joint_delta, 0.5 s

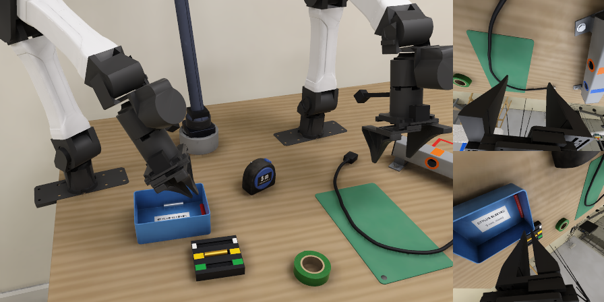R joints 31 -18 135 33 83 49, 275 -109 82, 38 37 -85, 18 87 46, 10. L joints 0 -6 115 52 88 -10, 343 300 100, 32 -4 -94, 18 98 2, 75. Camera 851 -280 555, -78 32 -54, 39 92 0

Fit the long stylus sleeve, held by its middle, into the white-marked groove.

R525556572377505525500
